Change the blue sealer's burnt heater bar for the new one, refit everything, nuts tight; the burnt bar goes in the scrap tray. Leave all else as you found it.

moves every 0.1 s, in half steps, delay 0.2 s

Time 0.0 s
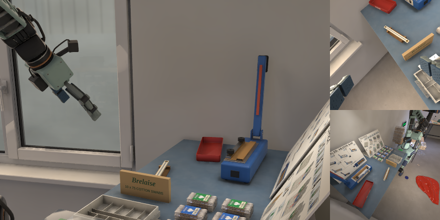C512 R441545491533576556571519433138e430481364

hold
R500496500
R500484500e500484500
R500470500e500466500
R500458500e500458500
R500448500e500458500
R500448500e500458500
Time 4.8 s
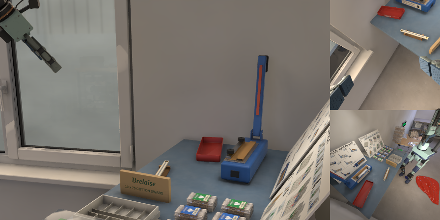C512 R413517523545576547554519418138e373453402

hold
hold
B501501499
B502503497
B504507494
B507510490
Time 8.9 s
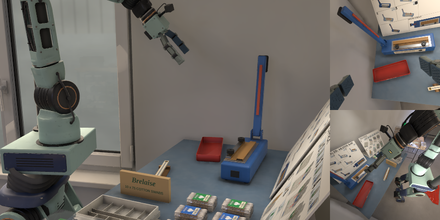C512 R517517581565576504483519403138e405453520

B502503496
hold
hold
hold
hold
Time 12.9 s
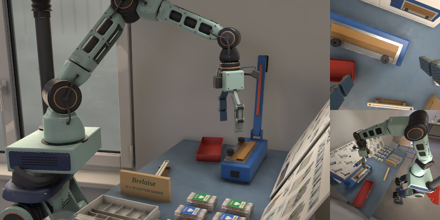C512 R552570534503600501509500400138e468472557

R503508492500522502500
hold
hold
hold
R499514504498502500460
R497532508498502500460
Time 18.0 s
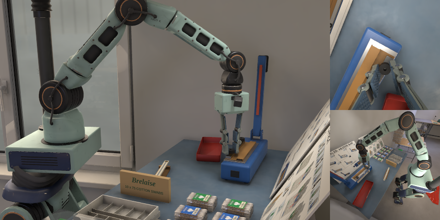C512 R551588536499600500409499458024e475476521

R502498498498392500500
R502498498498400500500
R502498498498420500500
R502498498498448500500
R502498498500478500500
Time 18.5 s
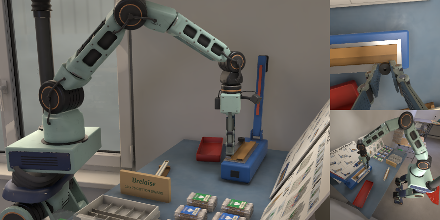C512 R551588536500600500484500401024e475478513

hold
hold
R502498498498500500510
R502498498498500500509
R502500498500502500500
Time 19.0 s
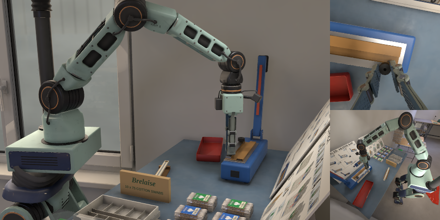C512 R551588536500600500500500400024e476479511

hold
R498502500500508500500
R498500502500546500500
R500500502500588500500
R500500500502606500500
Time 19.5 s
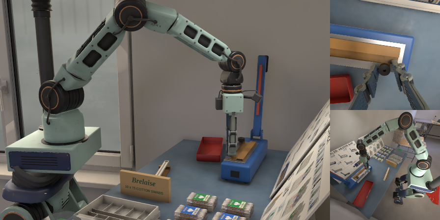C512 R552588535500600500493500400033e476479511

R500500500502610500500
R500500500500612500500
R500500502500610500500
R498500500500608500500
R498498498500608500500
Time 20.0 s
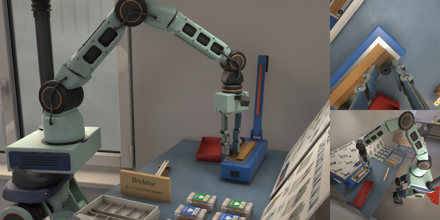C512 R552588535500600500412499453033e475476519

R500500500500606500500
R502500502502610498500
R500500502502610498500
R498500500500610500500
R500500500500608502500
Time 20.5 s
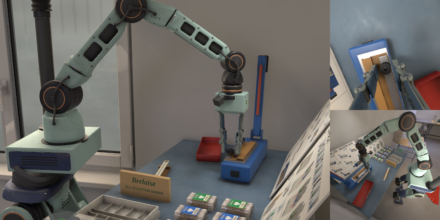C512 R552588535500600500415500553033e475474527

R500500500502610500500
R500500500502610500500
R500500500500610500500
R500500500500608500500
R500500500500606500500
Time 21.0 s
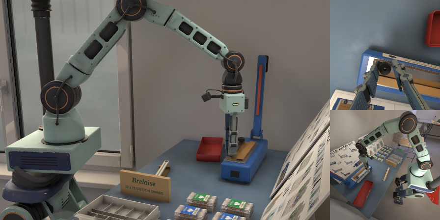C512 R552588535500600501503499600033e475474535

R500500500500608500500
R500500502502608500500
R500500500502608500500
R500500498500608500500
R500500500500608500500
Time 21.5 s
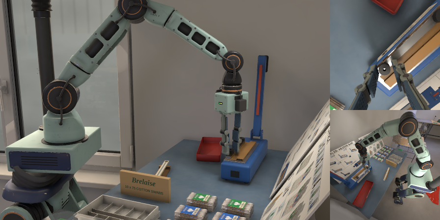C512 R552588535500600501588499548033e475474543

R498502502500610500500
R498502500500608500500
R500500500500608500500
R500500500500610500500e503512538
R500500500500610500500
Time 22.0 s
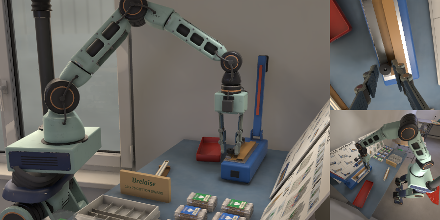C512 R551588535500600500586500449033e475476551

R500502500500610500500
R500500500500606500500
R500500500500586500500
R500500502500560500480
R500500500500534500500
